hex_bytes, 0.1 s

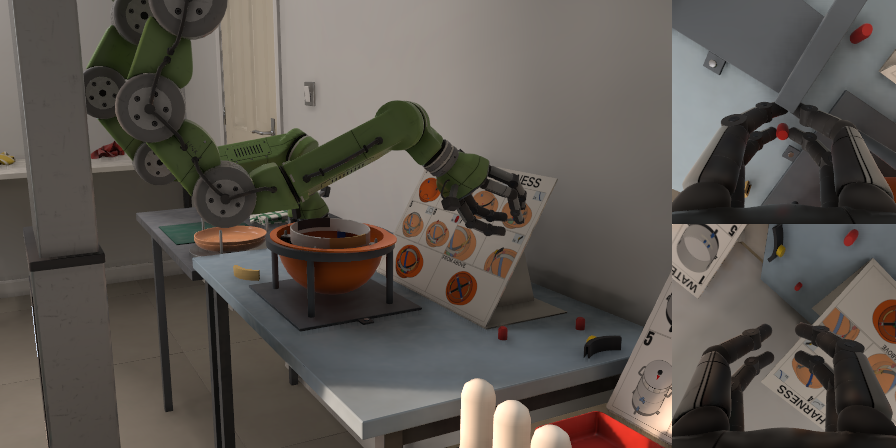R 294 259 1203, 75 64 14, -60 59 54, 25, tips 18 -20 147, 18 20 147, -18 20 147, -18 -20 146. L -57 427 1622, 12 98 17, 82 0 -58, 0, tips 18 12 146, 18 -2 144, -18 -15 146, -18 12 146. Base. Camera 1293, 0 22 98, 100 2 0

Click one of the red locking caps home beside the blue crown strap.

800800800800800800CD28008008008008008008008008008008008008368096E3800800800FFF800800800800800800800800800800800800800800800
